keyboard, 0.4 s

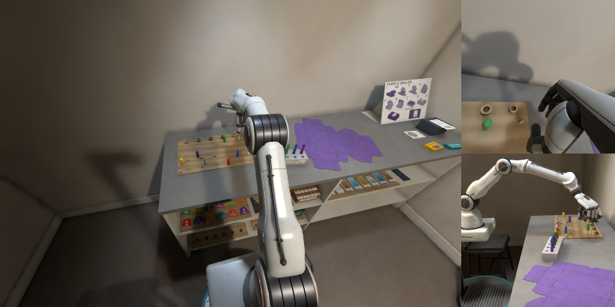R 70 622 871, -1 100 -1, 38 2 93, 18, tips 24 38 154, 24 94 156, 9 62 105, -14 58 94, -30 55 85. Base. Camera 1519, 0 69 72, 100 0 0

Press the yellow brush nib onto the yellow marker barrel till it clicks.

> a10 f28 w11 e3 l1 x1
